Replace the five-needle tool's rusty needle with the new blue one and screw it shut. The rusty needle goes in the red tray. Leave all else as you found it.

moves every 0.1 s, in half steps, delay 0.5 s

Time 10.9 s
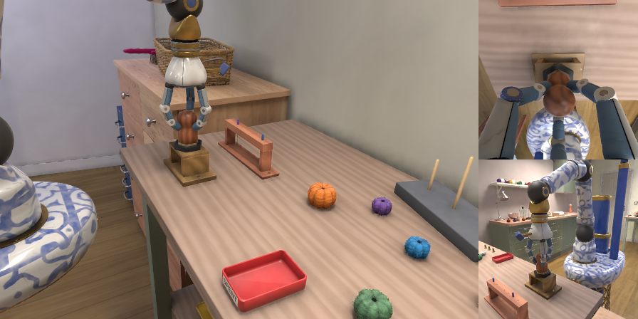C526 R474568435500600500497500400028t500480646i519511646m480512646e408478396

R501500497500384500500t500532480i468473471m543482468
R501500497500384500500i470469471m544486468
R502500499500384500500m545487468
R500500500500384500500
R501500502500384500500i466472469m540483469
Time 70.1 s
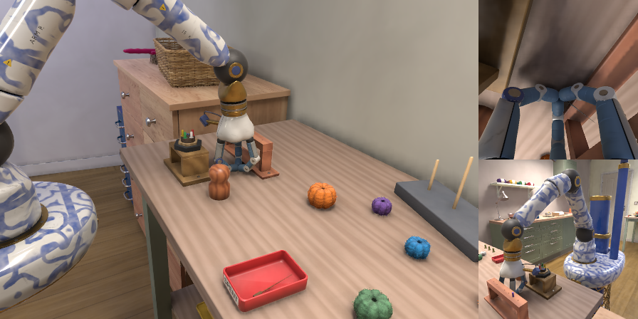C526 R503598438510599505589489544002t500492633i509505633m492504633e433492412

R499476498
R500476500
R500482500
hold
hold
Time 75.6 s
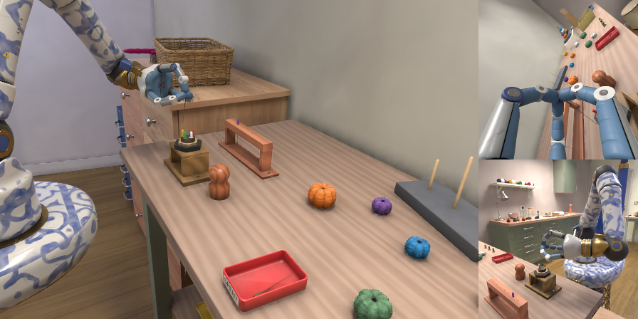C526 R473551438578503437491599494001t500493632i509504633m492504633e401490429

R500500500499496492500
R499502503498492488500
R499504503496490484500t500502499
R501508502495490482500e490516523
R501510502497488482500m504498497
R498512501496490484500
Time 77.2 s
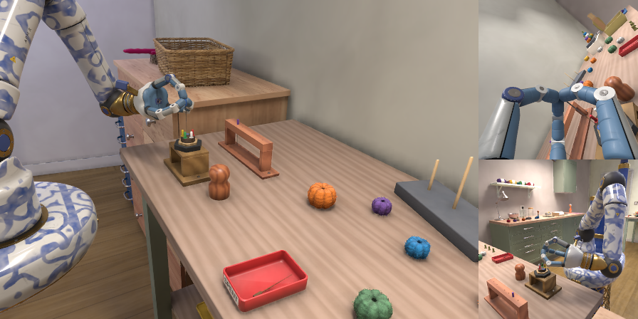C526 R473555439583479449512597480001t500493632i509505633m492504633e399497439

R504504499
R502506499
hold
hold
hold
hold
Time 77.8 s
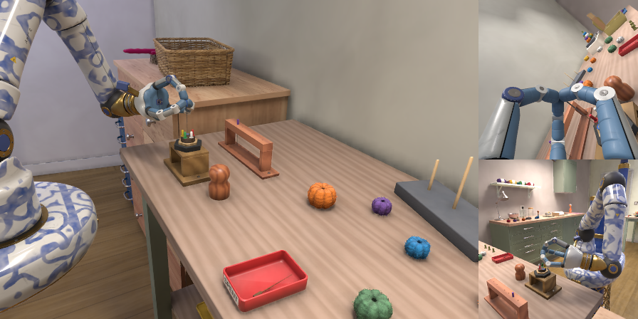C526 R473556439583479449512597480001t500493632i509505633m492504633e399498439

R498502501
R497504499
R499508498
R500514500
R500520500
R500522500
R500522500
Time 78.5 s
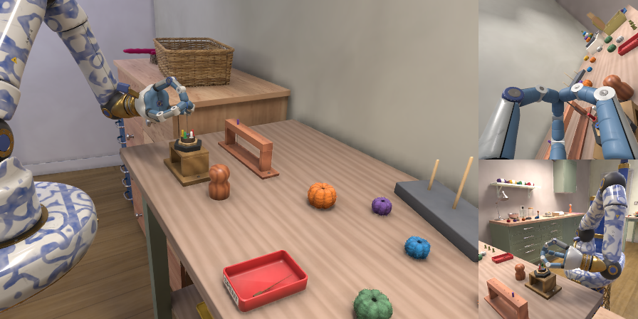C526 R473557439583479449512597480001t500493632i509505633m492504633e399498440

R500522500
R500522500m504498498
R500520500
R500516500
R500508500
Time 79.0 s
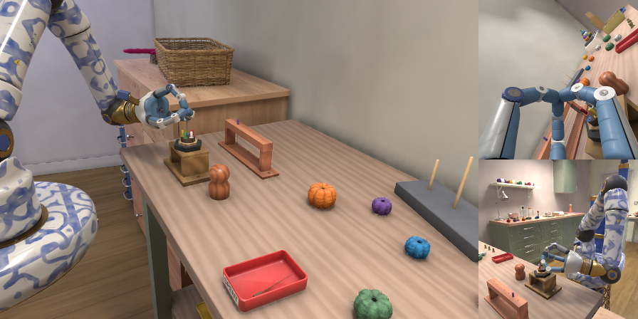C526 R473561439583479449512597480001t500493632i509505633m492504633e400501443

hold
hold
Rt500501499i496499497m503498498
Ri499500499m501499499
Rt500499500i501500500m499500500
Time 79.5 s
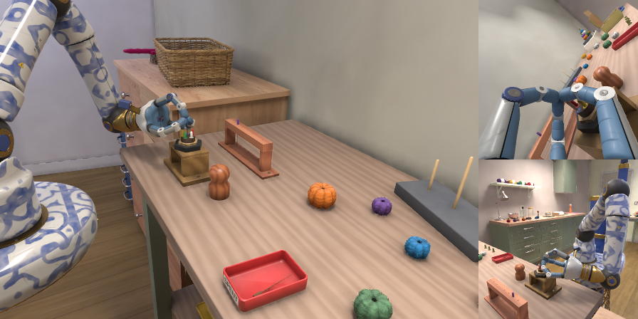C526 R473566439583479449512597480001t500493632i509505633m492504633e401505446

Rt500499500i501501500m499501500
Rt500498500i502501500m498501500
Rt500496500i503502500m496502500
Rt500494501i503502500m496503500
hold
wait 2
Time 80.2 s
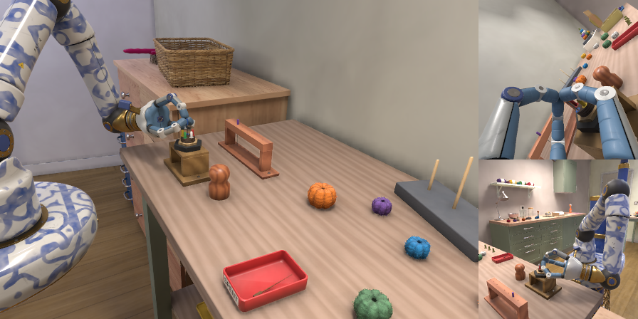C526 R473566439583479449512597480003t500492632i509505633m491504633e401505446

hold
R498494501
R494486502
R491472505
R490462506
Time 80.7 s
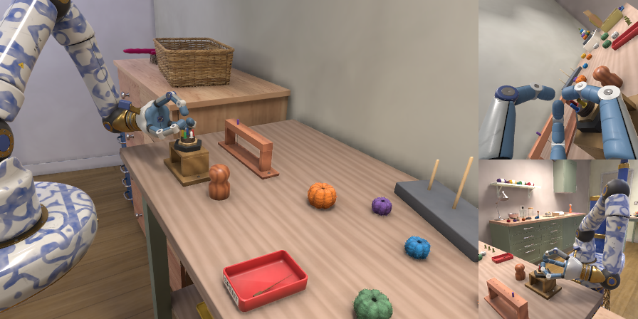C526 R473566439583479449512597480013t500486633i513507633m487507633e401505446

R491456505
R493456503
R496472501
hold
R501498502
hold
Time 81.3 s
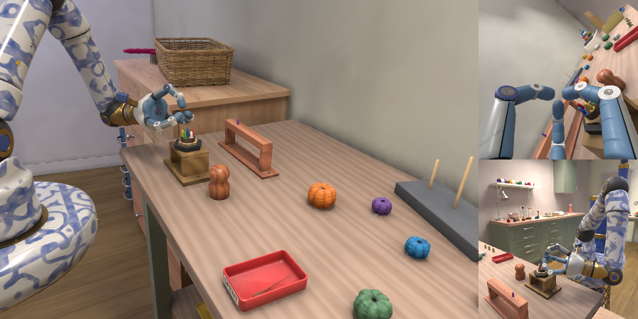C526 R472561440583479449512597480013t500486633i513507633m487507633e399501443

Rt500499500
Rt500492506i507504506m493504506
Rt500475514i525514515m475514515
Rt500453516i544525516m456525516
Rt500445508i546526508m455526508
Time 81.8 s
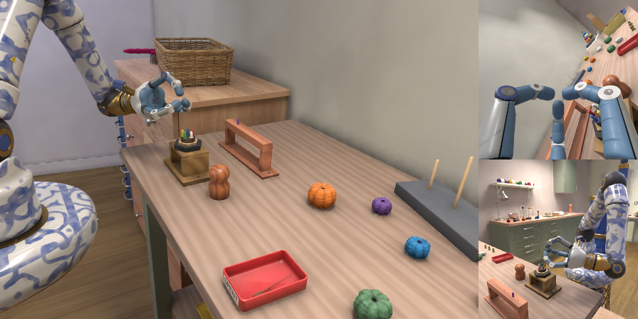C526 R471555440583479449512597480013t500486633i513507633m487507633e398497439

Rt500461501i536521499m464521499
Rt500477496i520512496m480512496
hold
hold
Rt500498500
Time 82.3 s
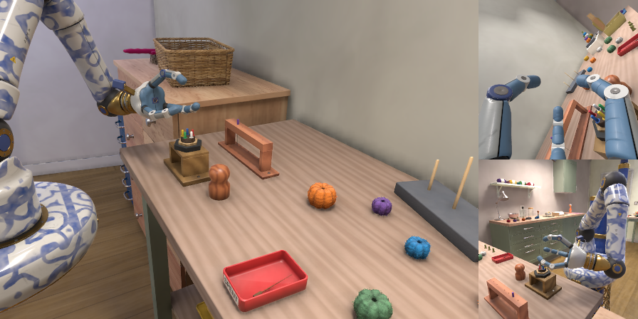C526 R471555440583479449512597480083t500451649i543525650m457525650e398497439

R503498497503500503500t500509501i496498500m503498500
R507496491513500512500t500515500i491495500m508495500
R511494483520500520500t500512500i490494500m510494500
R512494480523500526500t500507499i491495499m509495499
R512494480523500526500t500504499i491495499m509495499
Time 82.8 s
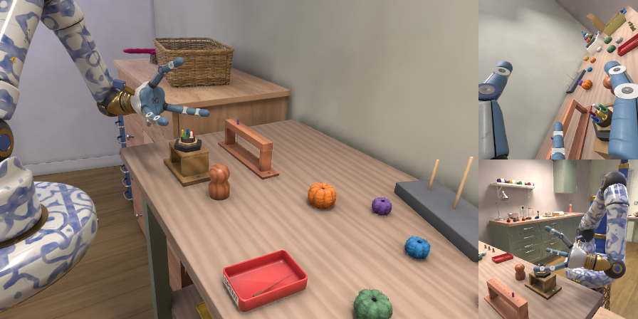C526 R471555440583479449512597480142t500419646i571541647m429541647e398497439

R512494480523500526500t500504500i490494500m509495500
R514494482524500525500t500505500i489494500m510494500
R514496482524500525500t500506500i489494500m511494500
R514496480523502526500t500507500i489494500m510494500
R514496480523502526500t500508500i489494500m510494500
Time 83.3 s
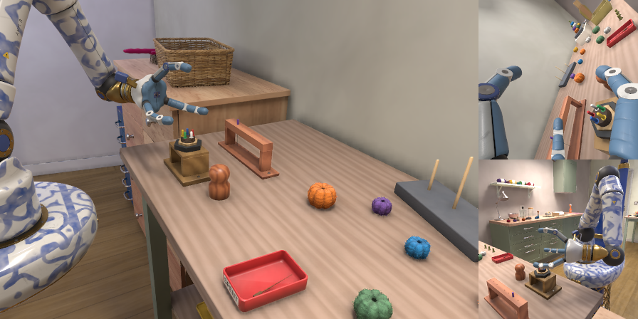C526 R473555437585499447497600493119t500433647i559534647m441534647e399490430

R514496480522502524500t500508500i490494500m510494500
R516498479522504524500t500508500i490494500m510494500
R516498479523504526500t500508500i496497500m509495500
R516498479523504526500t500510500i496497500m504497500
R516500479523502526500t500512500m503498500
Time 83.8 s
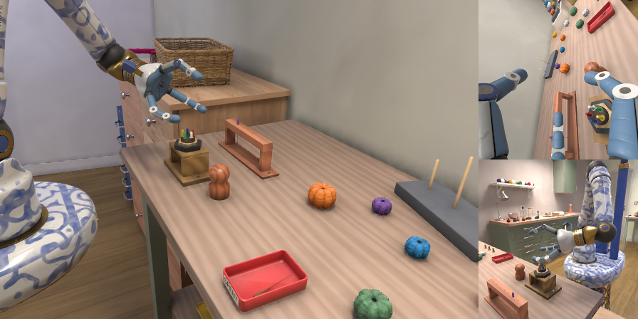C526 R477555432581529450475596514090t500442647i543525646m456526647e400481413

R516502479523504526500t500501500m502499500
R517500478523504526500t500503499i492496498m508496498
R517502478523504526500t500504500i499500500m501500500
R517504476521504526500t500504499i498499499m502499499
R517506476521504526500t500500501i503502501m497502501
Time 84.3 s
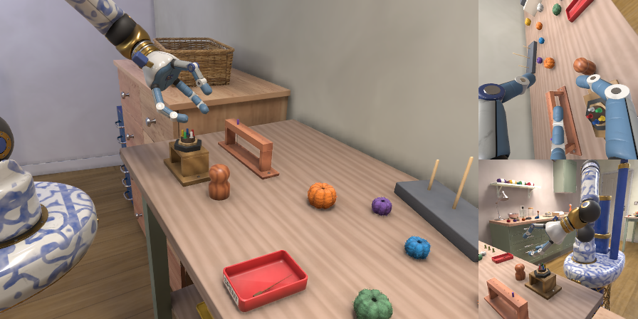C526 R480555426570556456455583534064t500455647i533519647m467519647e399477398

R519506476521506526500t500502500
R518508474521506526500i502501501
R520510475520506524500
R520512475520506524500
R520512475519506527500
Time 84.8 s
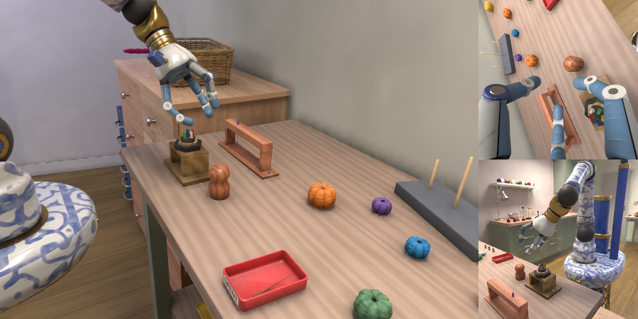C526 R484557421552579467439561550054t500462646i529517646m471517646e399476389

R520514473519506527500
R518518474519506527500
R519524476519506527500
R517532478518506525500
R513542484517504521500
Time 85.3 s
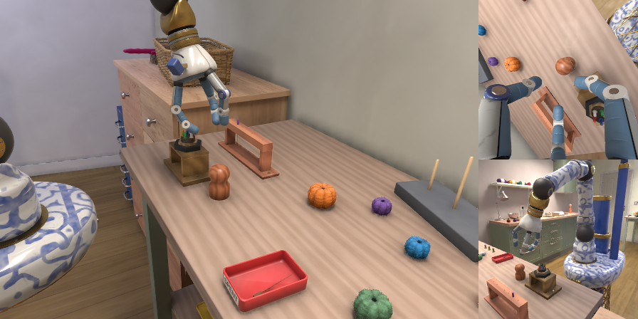C526 R488560415530593481431535563056t500464646i531518647m469518647e401476389

R508542488513504517500
R504526494
hold
R498498501500500500500
hold
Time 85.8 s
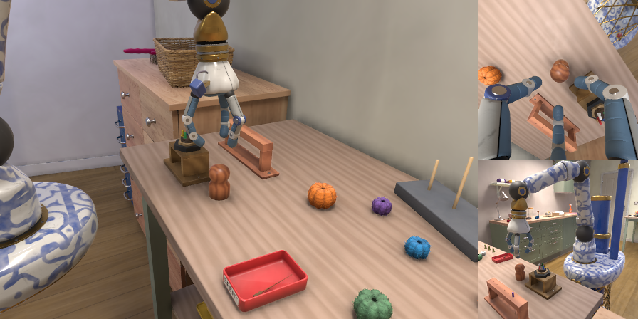C526 R493566409506600496429507570056t500464646i531518647m469518647e412479396

R500500500
R499506498e502502510
R499524498
R498544501
R498560501
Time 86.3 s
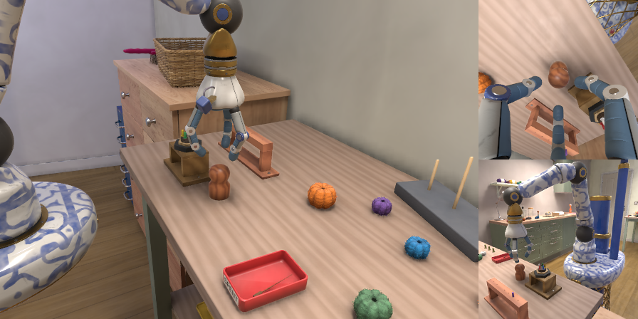C526 R493571408500600500430500571056t500464646i531518647m469518647e418481398

R498564501
R499556498
R497538499
R498516501
R500504500
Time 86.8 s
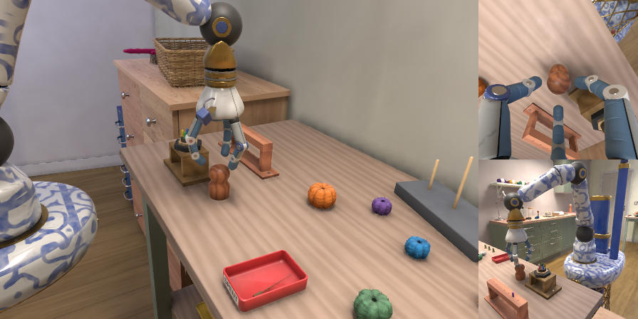C526 R493578408500600500430500571056t500464646i531518647m469518647e419481400

hold
hold
Rt500504500i496498500m504497500
Ri495497500m505497500
Rt500505500
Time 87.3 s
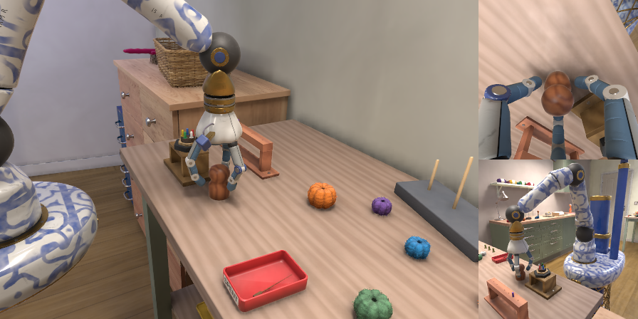C526 R493588408500600500429500571056t500464646i531518647m469518647e423484403

Rt500504500i495497500m505497500
Rt500504500i495497500m505497500
Rt500504500m505497500
Rt500504500i495497500m505497500
Rt500504500i495497500m505497500
Rt500504500m505497500
Rt500504500i500500499m501500499
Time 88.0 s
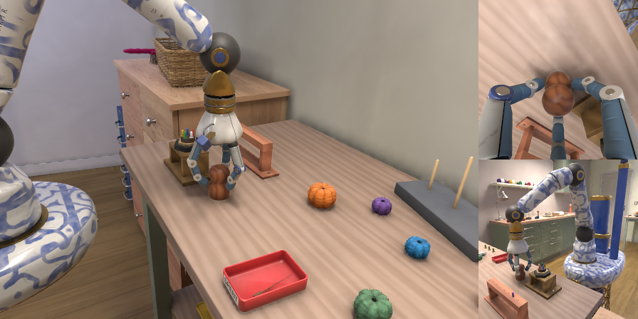C526 R493588408500600500430500571045t500469646i526515647m474515647e423484403

Rt500502499i496498498m504498498
Rt500506497i489494495m511494495
Rt500511495i483490492m517490492
Rt500512495i482490491m518490491
R500492500i483491492
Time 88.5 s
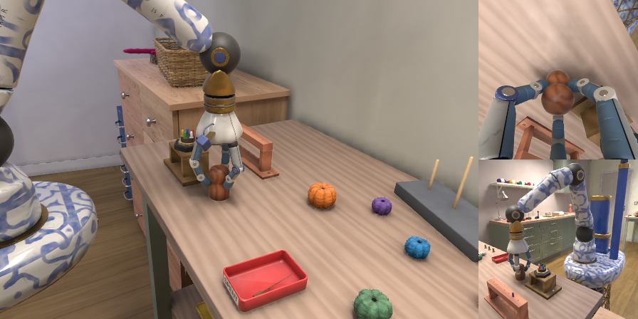C526 R493588408500600500429500571032t500475647i521512647m480511648e423484403

R500476500500498500500m516491492
R500452500500496500500
R500428500500496500500
R499410503500494500500
R498400505501492502500
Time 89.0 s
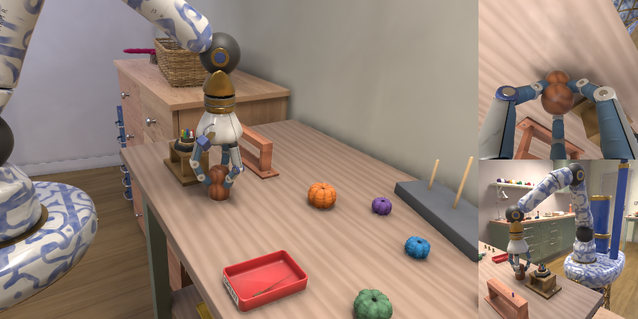C526 R493588408500600500430500571029t500476646i519511646m481510646e423484403

R490402514501490502500
R475416535500488500500
R458438559498488501500
R448466576498488501500
R442490584501488502500
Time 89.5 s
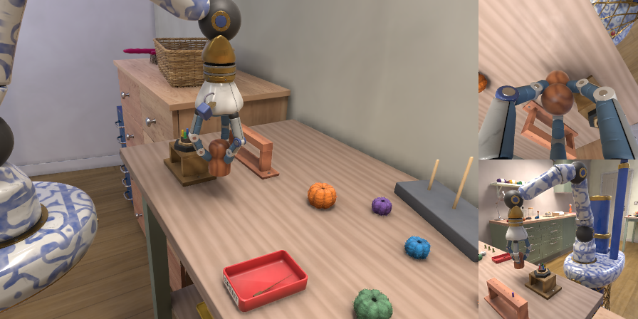C526 R493571408501600500427500568029t500476646i519511646m481510646e418481399

R440498585501486502500
R447506574501488502500
R463526548501492502500
R481534524501494502500
R495522508
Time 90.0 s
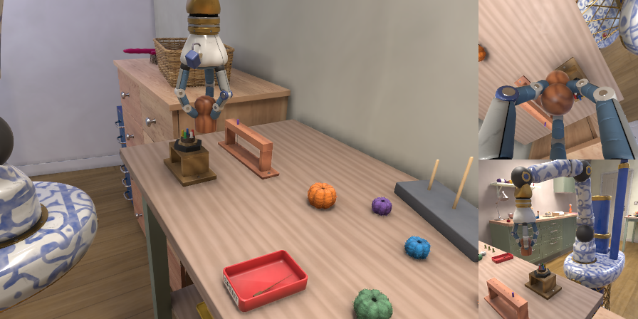C526 R483555422501600499420501560029t500476646i519511646m481510646e409478394

hold
R499498498502500499500
hold
hold
R501512502
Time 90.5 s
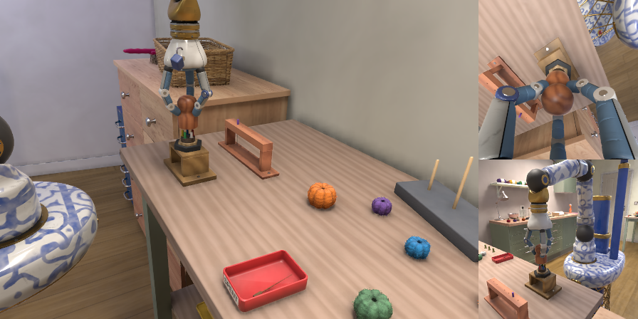C526 R473560435500600499415500553029t500476646i519511646m481510646e406477395

R499524503
R498526501
R498520501t500512495i484490492m517492492
R500514500
R500510500500504500500
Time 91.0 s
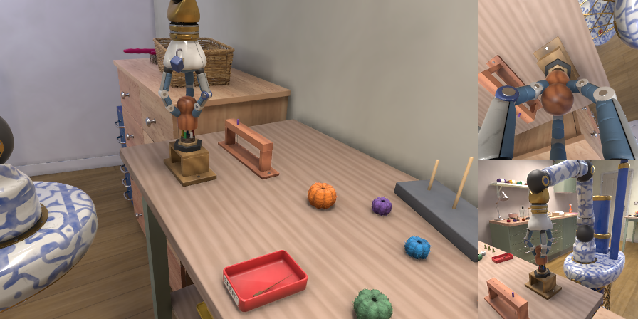C526 R473560435500600500415500553029t500476646i519511646m481510646e406477395

R500506500500520500500
R500502500500542500500
R502500499500572500500
R502502499500598500500
R502502499498612501500
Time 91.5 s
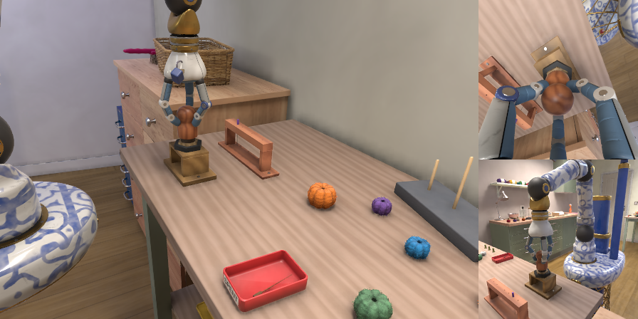C526 R473565436500600500415500553029t500476646i520511646m481511646e407478396

R502500499498614501500e496502512
R502502499498614501500
R500502500500614500500i483491492m515490492
R501502497500614500500
R499500498500614500500
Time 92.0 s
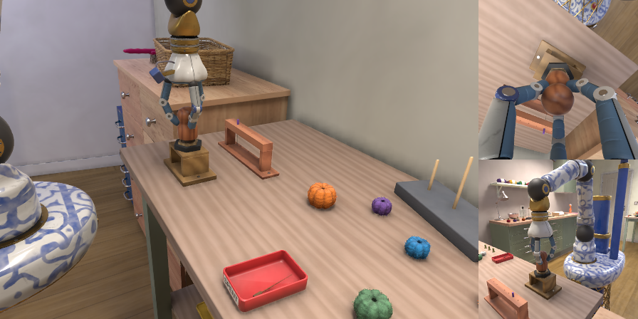C526 R473566436500600501460500592029t500476646i520510646m482511646e407478397

R499500498498614501500
R499502498500614500500
R499502498500614500500
R499500498500614500500
R499500498500614500500
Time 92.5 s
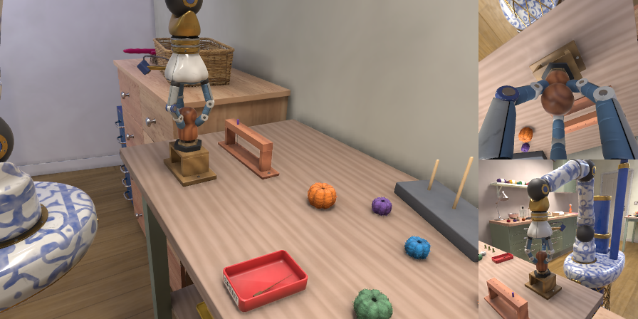C526 R474566435500600500559500581029t500476646i520511646m482511646e406478399

R499500498500614500500
R499500498500614500500e494502513
R498500501500614500500
R498500501500614500500
R500500500500614500500
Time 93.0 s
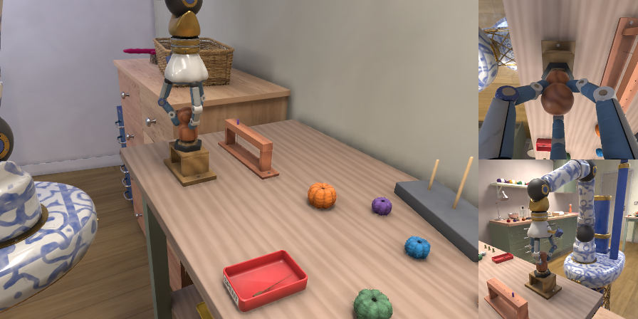C526 R474566435500600500600500490029t500476646i520511646m482511646e405478399

R498500501500616500500
R498500501500614500500i483492492m515490492
R498500501500614500500
R500500500500610500500
R500500500500586500500
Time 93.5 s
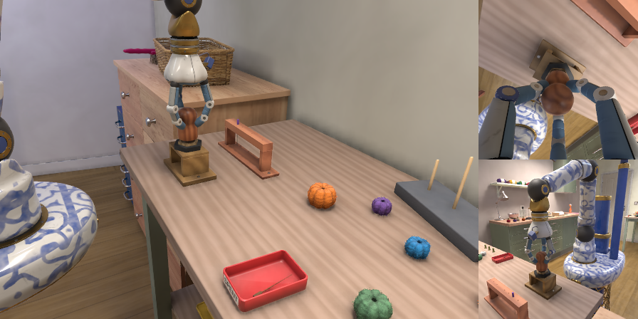C526 R473566435500600500542500409029t500476646i520511646m482511646e404478402

R501500502499560498500
R500500500499532498500
R500500500
hold
hold
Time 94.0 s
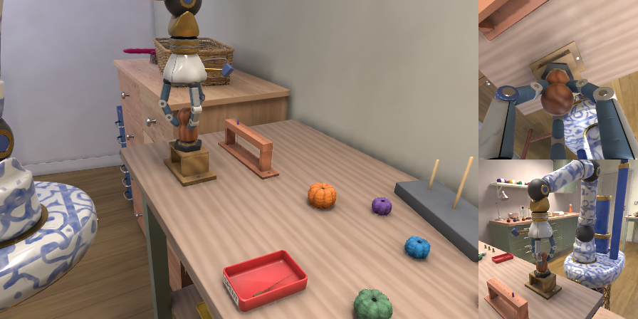C526 R473566435500600500446500416029t500476646i519511646m481510646e403479404

Rt500506498i492495497m508495497
Rt500499500i500499500m501500500
R500500500500496500500i501500500m499500500
R500500500500486500500t500499500i501501500m499501500
R500500500500448500500t500498500i502501500m498501500
R500500500500410500500t500497500i502501500m498501500
R500500500501390502500t500497500i503502500m497502500
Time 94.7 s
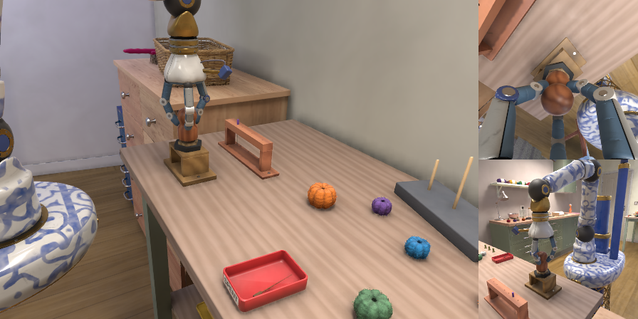C526 R473567435500600500430500428030t500475646i519511646m481511647e402479405

R500500500501386502500t500499500
R500500500500386500500i503502500m497502500
R500500500502386499500
R500498500500386500500e501498497
R502498499500386500500
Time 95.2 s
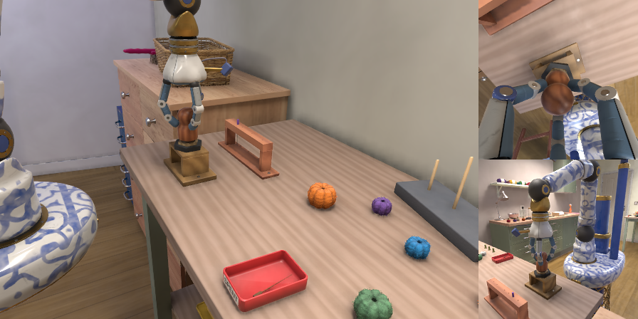C526 R473566435500600500469500405036t500472646i522513647m478512647e403478403

R501500502500384500500
R500500500501386502500
R500500500501386502500
R500500500500386500500
R500498500500386500500
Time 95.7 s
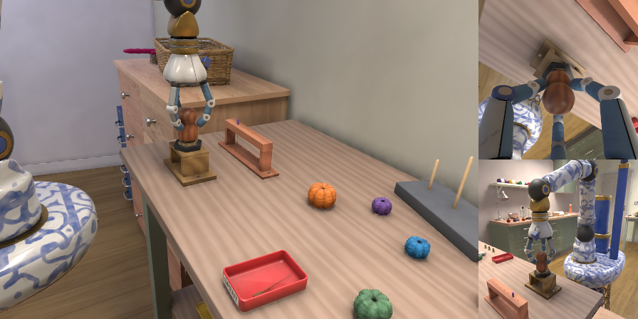C526 R473566435500600500567500426042t500471646i525515647m475514647e404478401

R500498500500386500500
R502500499500386500500
R500500500500386500500
R500498500500384500500
R500498500500384500500
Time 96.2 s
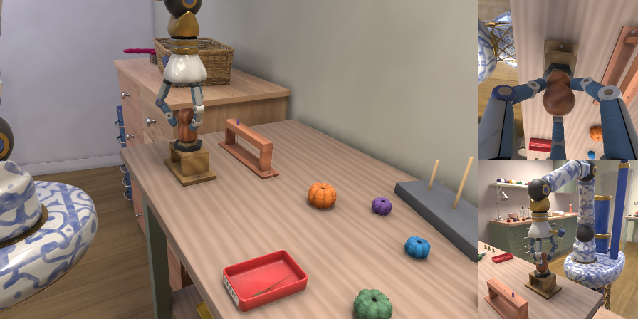C526 R473566435500600500598500520042t500471646i525515647m475514647e405478399

R500500500501386502500
R500500500501386502500
R500500500500386500500
R500498500500388500500
R500498500500398500500e497500503
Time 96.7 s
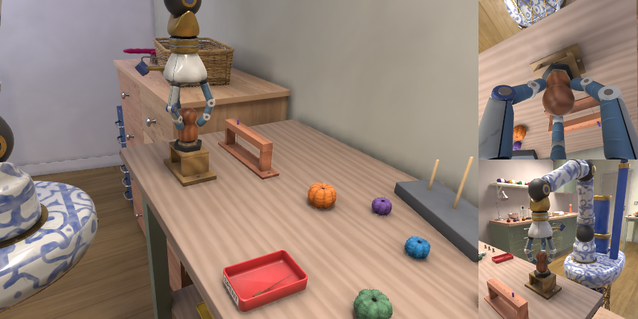C526 R473566435501600500531500595042t500471646i525515647m475514647e406478398

R500500500502416499500
R500500500502450499500
R502500499500482500500
hold
R500500500
